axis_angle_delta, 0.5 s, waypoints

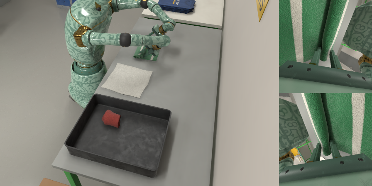R 534 -86 31, -74 -2 -68, 68 0 -74, 30. L 534 134 33, -74 -2 -68, -68 -2 74, 30. Base. Camera 877 -1438 1063, -18 67 -72, 96 27 1

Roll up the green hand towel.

right position: 0.2 0.0 3.2; rotation: 0.00 -1.00 0.00 21.2; gripper: 4.6
left position: 0.2 0.1 3.2; rotation: 0.03 -1.00 0.00 21.2; gripper: 4.7
base: 0.0 0.0 0.0
